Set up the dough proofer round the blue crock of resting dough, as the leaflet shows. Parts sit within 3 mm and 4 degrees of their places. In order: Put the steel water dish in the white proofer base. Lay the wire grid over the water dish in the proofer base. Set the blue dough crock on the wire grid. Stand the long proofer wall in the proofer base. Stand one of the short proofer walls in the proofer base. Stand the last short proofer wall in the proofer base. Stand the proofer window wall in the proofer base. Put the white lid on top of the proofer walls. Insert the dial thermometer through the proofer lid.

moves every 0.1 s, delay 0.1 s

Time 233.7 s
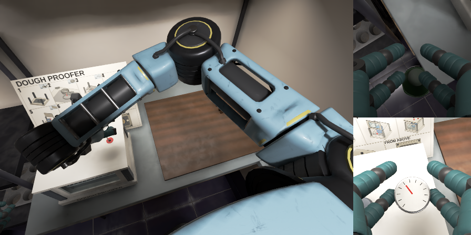C551 R445597320494569573600500508031t518476631i519524631m481526631r481474631e511538319 L372638268509587549597503476016t519516631i519484631m481484631r481516631e389563173 E468552

R501495501m500474491r500526491
R501489501
R501483501
R502483499m500473491
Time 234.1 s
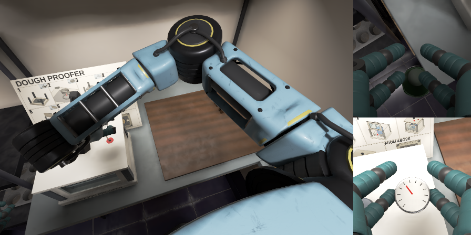C551 R445595320494569572600499509031t518476631i519524631m481526631r481474631e512537318 L372638267509587548597503476016t519516631i519484631m481484631r481516631e390563172 E468552

Rr500527491
hold
Rm500472490r500527490
Rr500528490
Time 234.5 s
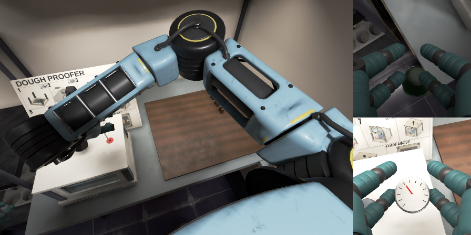C551 R445592320494569573600499509031t518476631i519524631m481526631r481474631e512535318 L372638267509587548597503476016t519516631i519484631m481484631r481516631e390563172 E468552

hold
Rm500471490
hold
R503499499m500471489r500529489
R503499500
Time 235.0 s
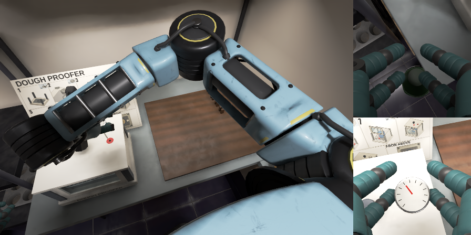C551 R445592320494569573600499509031t518476631i519524631m481526632r481474631e512535318 L372638267509587548597503476016t519516631i519484631m481484631r481516631e390563172 E468552

Rm500470489
hold
Rm500470488r500530488
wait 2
R502501499499499500500m500469488
R502503500498499500500m500469487r500531488
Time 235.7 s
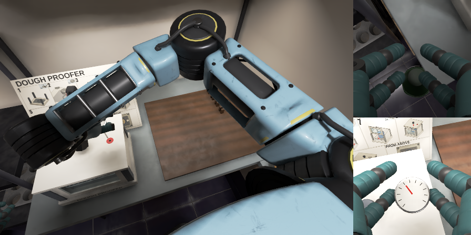C551 R445592320494569573600499509031t518476631i519524631m481526632r481474631e513535318 L372638267509587548597503476016t519516631i519484631m481484631r481516631e390563172 E468552

R501506500
R501507500498500500500r500531487
R501509500
R502510500m500468487r500532487
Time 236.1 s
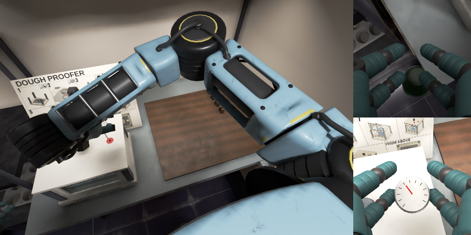C551 R445593320494570571600499509031t518476631i519524631m481526632r481474631e513536319 L372638267509587548597503476016t519516631i519484631m481484631r481516631e390563172 E468552

R502510500m500468486
R502510499
R502509499r500532486
R502509499m500468486r500533486
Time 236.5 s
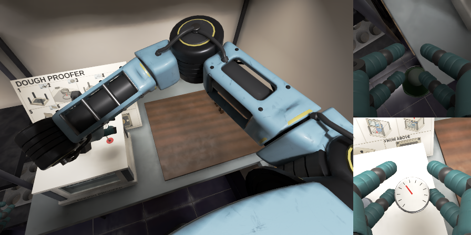C551 R445597320494570571600499509031t518476631i519524631m481525631r481474631e512538319 L372638267509587548597503476016t519516631i519484631m481484631r481516631e390563172 E468552

R502509500
R501509502m500467486
Rr500533486
Rm500504502r500496502
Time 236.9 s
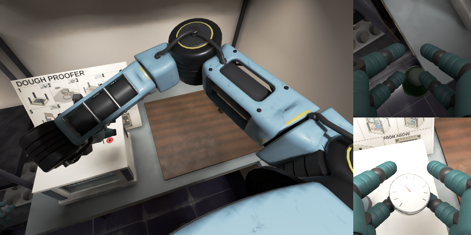C551 R445599321494571571600499509031t518476631i519524631m481506625r481495625e512539319 L372638268509587548597503476016t519516631i519484631m481484631r481516631e390563173 E468552

Rm500515505r500485505
Rm500517506r500482506
Rm500514504
Rt500498500i500502500m500509502r500490502
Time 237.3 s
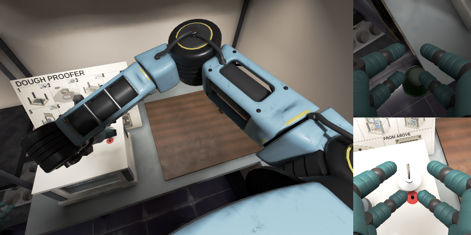C551 R445599320494570571600499509031t518476631i519524631m481519630r481481630e512539319 L372638267509587548597503476016t519516631i519484631m481484631r481516631e390562172 E468552

R500503505500501500500t500488500i500512500m500516501r500485501
R499507509500503500500r500487500
R499509513500504501500m500510500
R499510514500505501500
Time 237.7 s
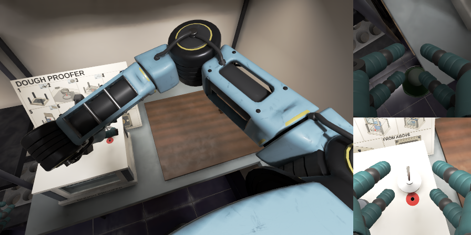C551 R445600322495571571600499508048t518467631i519532631m481532631r481468631e512539319 L372638267509587548597503476016t519516631i519484631m481484631r481516631e390563172 E468552

R498511515500505501500
R498511515500505500500
R499508511
R500504506
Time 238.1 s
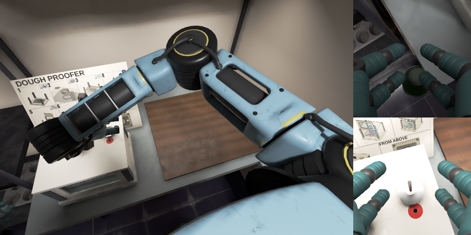C551 R444604327499571571600500502054t518464631i519535631m481536631r481464631e511542318 L372638267509587548597503476016t519516631i519484631m481484631r481516631e390563172 E468552

hold
R502499500500500501500
hold
hold
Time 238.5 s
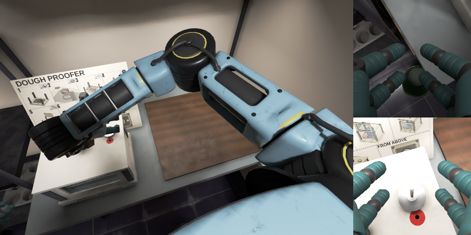C551 R444605328500571571600500501055t518464631i519535631m481536631r481464631e511543318 L372638267509587548597503476016t519516631i519484631m481484631r481516631e390563172 E468552

R501507500
R501513500
R501516500
R501514500
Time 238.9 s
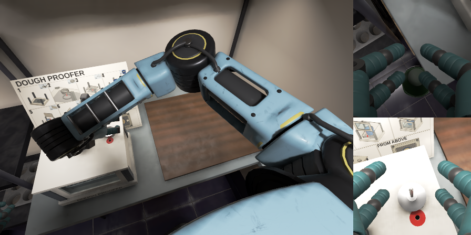C551 R443607328499571571600500501055t518464631i519535631m481536631r481464631e511544318 L372638267509587548597503476016t519516631i519484631m481484631r481516631e390563172 E468552

R502512499
R502510499
R502508500
R501505500
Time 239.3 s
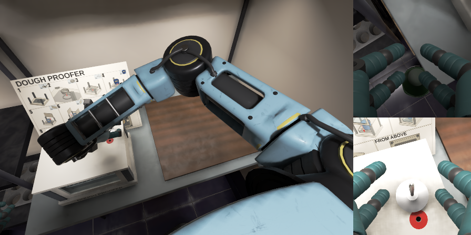C551 R443612328500571571600500501055t518464631i519535631m481536631r481464631e510546318 L372638267509587548597503476016t519516631i519484631m481484631r481516631e390563172 E468552

R501503500
hold
hold
Rt500512500i500489500m500488500r500512500
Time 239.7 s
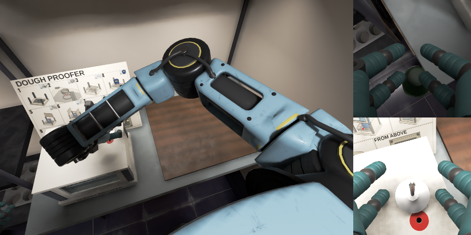C551 R443613329500571571600500501055t518464631i519535631m481536631r481464631e510547318 L372638267509587548597503476016t519516631i519484631m481484631r481516631e390563172 E468552

Rt500506500i500495500m500495500r500505500
Rt500508498i500488498m500487498r500513498
Rt500517494i500473491m500471491r500527491
Rt500526490i500461483m500460483r500539483
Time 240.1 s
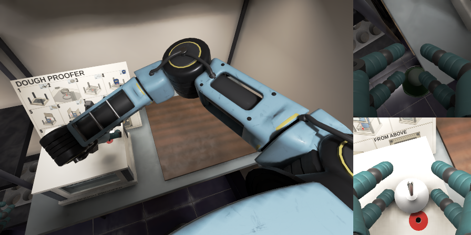C551 R443613329500571571600500501027t518477629i519521629m481527630r481474630e510547317 L372638267509587548597503476016t519516631i519484631m481484631r481516631e390563172 E468552

Rm500462483r500537483
R502500499t500489505i500517507m500498501r500501501
Rm500497501
Rt500487505r500502501
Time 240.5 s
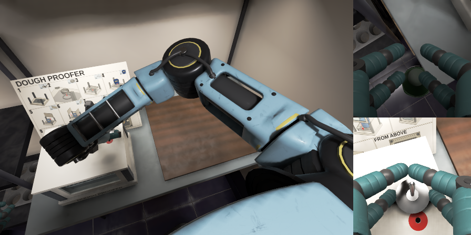C551 R443613328499571571600500501016t518481630i519514629m481527631r481473631e510547318 L372638267509587548597503476016t519516631i519484631m481484631r481516631e390563172 E468552

Rr500504501
Rm500495500r500505500
Rr500506500
Rm500494500
Rr500507499
Rm500493499
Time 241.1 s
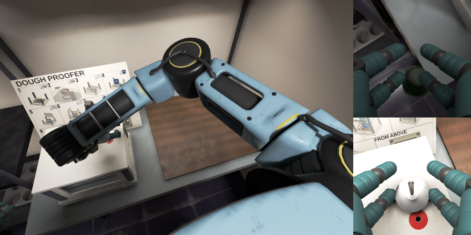C551 R443613328499571571600500501031t518476631i519524631m481527632r481473632e510547318 L372638267509587548597503476016t519516631i519484631m481484631r481516631e390563173 E468552

R502499500r500508498
R502495500m500492498r500509498
R502491500
R502485500m500491498r500509498
R502478500r500510497
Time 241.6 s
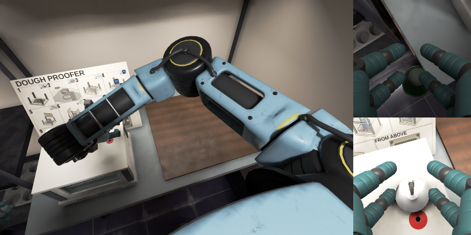C551 R444610328499571571600500501031t518476631i519524631m481527632r481473632e511545318 L372638267509587548597503476016t519516631i519484631m481484631r481516631e390563172 E468552

R502470500m500490497
R501459499r500511497
R501452500m500489497
R501463499m500489497
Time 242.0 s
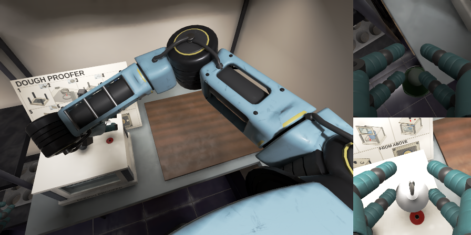C551 R443600328499571571600500501031t518476631i519524631m481527632r481474632e512541318 L372638267509587548597503476016t519516631i519484631m481484631r481516631e390563172 E468552

R502479500m500488497r500512497
hold
Rm500488496r500513496
Rm500487496
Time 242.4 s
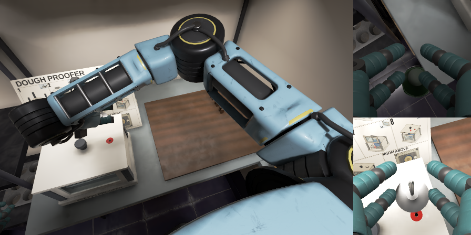C551 R443593328499571571600500501031t518476631i519524631m481526632r481474632e513537319 L372638267509587548597503476016t519516631i519484631m481484631r481516631e390563172 E468552

Rr500514496
Rm500486496
Rr500514496
R502503493496501501500m500485496
R501510482490503503500r500515496
R501517471484504505500
R500520466481505506500m500484496r500516496
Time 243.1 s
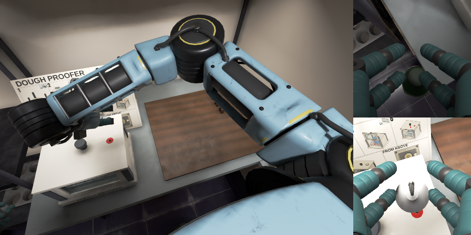C551 R443594326499573568600501499031t518476631i519524631m481526631r481474631e513538319 L372638267509587548597503476016t519516631i519484631m481484631r481516631e390563172 E468552

R500519464479506506500
R499517464479507505500m500483496r500517495
R500514464478507505500
R500512464479508504500
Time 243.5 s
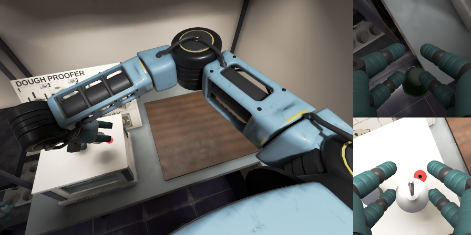C551 R443601314498587550599507492031t518476631i519524631m481526631r481474631e513543319 L372638267509587548597503476016t519516631i519484631m481484631r481516631e390563172 E468552

R500510464479508504500m500482495r500518495
R500509464479508504500
R500506465478508504500m500481495
R500503465478509503500r500519495
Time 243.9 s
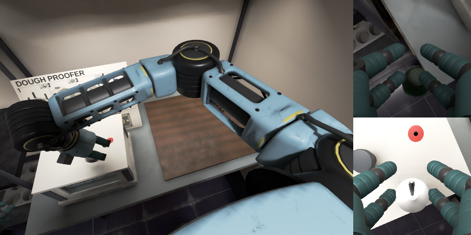C551 R442606300497597524598508479031t518476631i519524631m481526631r481474631e513550320 L372638267509587548597503476016t519516631i519484631m481484631r481516631e390563172 E468552

R500501466478509502500m500481494r500519494
R501500467479509502500r500520494
R501498468479509502500m500480494
R501496469479509501500
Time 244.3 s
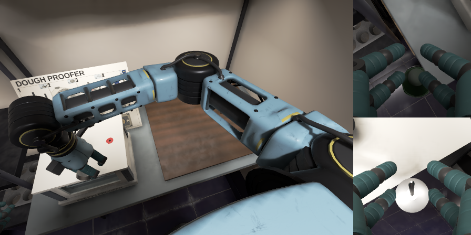C551 R442606290496600503595505469031t518476631i519524631m481526631r481474631e514554320 L372638267509587548597503476016t519516631i519484631m481484631r481516631e390563172 E468552

R501494470479509501500r500521494
R501492471479509500500m500479494
R500490472479510500500m500479493
R500488474478510499500r500522493
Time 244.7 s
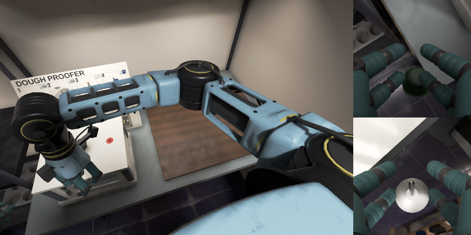C551 R441605279494598480591497459031t518476631i519524631m481526631r481474631e515559320 L372638267509587548597503476016t519516631i519484631m481484631r481516631e390563172 E468552

R501487476478510499500m500478493
R501486478479509499500
R501485479479509498500r500523493
R501483481479509498500
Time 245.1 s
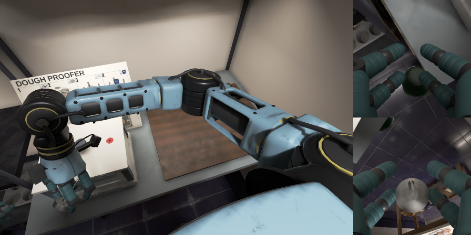C551 R441601270491590457586485451031t518476631i519524631m481526631r481474631e517564319 L372638267509587548597503476016t519516631i519484631m481484631r481516631e390563172 E468552

R501482483479509497500m500477492
R501481485479509497500r500524492
R501480487478509497500
R501479489478509497500m500476492
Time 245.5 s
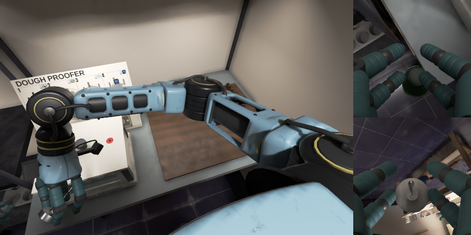C551 R440595263488577438579469447031t518476631i519524631m481526631r481474631e519569319 L372638267509587548597503476016t519516631i519484631m481484631r481516631e390563172 E468552

R501479491478509496500r500525492
R501479493479509496500
R501478496479508496500m500475491r500525491
R502478498479508496500r500526491
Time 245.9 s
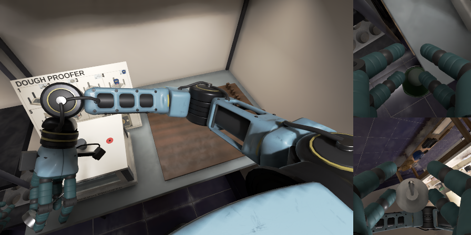C551 R440587260484560422572453449031t518476631i519524631m481526631r481474631e522574318 L372638267509587548597503476016t519516631i519484631m481484631r481516631e390563172 E468552

R502478500479508495500
R502477502479508495500
R503478504478507495500m500474491
R503478507478507495500r500527490
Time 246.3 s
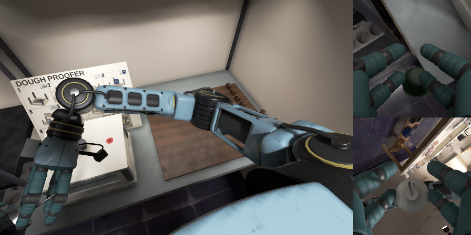C551 R440578260478538410563436457031t518476631i519524631m481526631r481474631e526580317 L372638267509587548597503476016t519516631i519484631m481484631r481516631e390563172 E468552

R503479509478507495500m500474490
R504479511479506495500m500473490
R504480513479506495500r500528490
R505481515479506495500
